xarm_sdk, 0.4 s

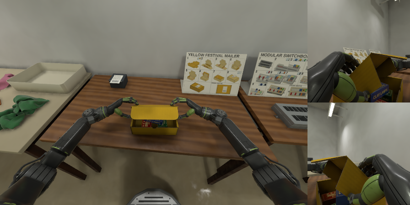R 505 -117 123, -7 91 -41, 62 36 70, 59, tips 16 10 124, 21 85 126, 4 83 125, -12 84 122, -27 86 109. L 509 109 122, -7 -91 -41, -61 36 -70, 59, tips 15 -10 124, 21 -85 125, 4 -84 125, -13 -84 122, -27 -83 111. Base. Head 0 45. Camera 103 0 588, 71 0 -71, 0 -100 0
right.set_servo_cartesian([505.1, -116.5, 122.7, 120.6, -36.0, 164.9])
right.set_gripper_position(519)
right.move_thumb(15.6, 10.3, 124.3)
right.move_index(21.3, 84.5, 125.9)
right.move_middle(3.6, 83.4, 125.1)
right.move_ring(-12.5, 83.9, 121.5)
right.move_little(-27.4, 86.2, 109.0)
left.set_servo_cartesian([508.7, 109.2, 121.8, -120.5, -35.7, -165.4])
left.set_gripper_position(519)
left.move_thumb(15.4, -10.4, 124.4)
left.move_index(21.4, -84.7, 125.4)
left.move_middle(4.1, -83.5, 125.5)
left.move_ring(-12.5, -83.9, 121.7)
left.move_little(-26.5, -83.2, 110.8)
base.move(0.0, 0.0, 0.0)
head.move(0.0, 45.0)

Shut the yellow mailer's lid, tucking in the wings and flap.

right.set_servo_cartesian([502.0, -120.1, 126.2, 120.9, -36.6, 164.8])
right.set_gripper_position(476)
right.move_thumb(15.7, 14.9, 124.3)
right.move_index(20.3, 80.5, 125.9)
right.move_middle(3.6, 83.1, 125.1)
right.move_ring(-12.5, 77.9, 121.5)
right.move_little(-27.4, 80.2, 109.0)
left.set_servo_cartesian([510.3, 109.3, 121.2, -120.2, -34.8, -165.6])
left.set_gripper_position(575)
left.move_thumb(15.5, -3.3, 124.4)
left.move_index(20.4, -88.3, 125.4)
left.move_middle(4.1, -89.5, 125.5)
left.move_ring(-12.6, -89.9, 121.7)
left.move_little(-27.5, -90.3, 108.8)
base.move(0.0, -0.1, 0.0)
